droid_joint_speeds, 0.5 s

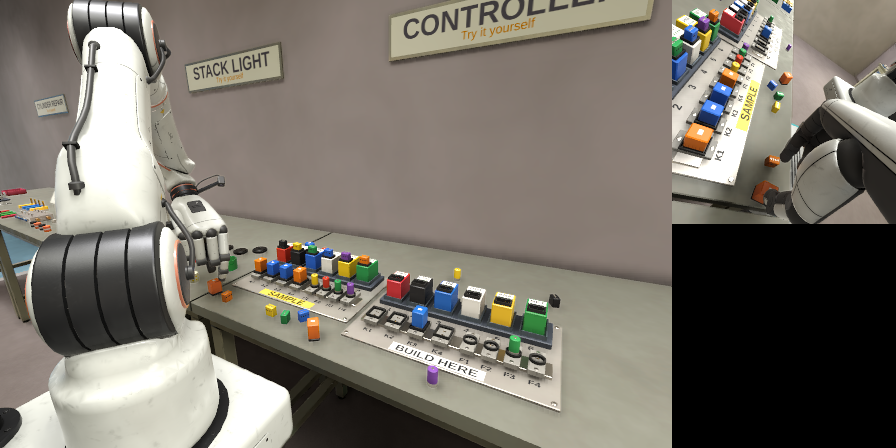R joints -51 34 91 -49 110 127, 413 320 821, 0 -1 -100, -31 -95 1, 27, tips 21 33 176, 21 100 178, 9 62 105, -14 57 94, -30 55 84. Torso joints 421. Base. Camera -85 -353 1150, 82 51 -28, 52 -85 -4

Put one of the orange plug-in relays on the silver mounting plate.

[-0.05, 0.06, -0.05, -0.01, -0.01, -0.01, 0.81, 0.000, 0.000, 0.000, 0.000, 0.000, 0.000, 0.000, 0.000, 0.000, 0.000, 0.000, 0.000, 0.000, 0.000, 0.000, 0.000, 0.000, 0.000, 0.000]
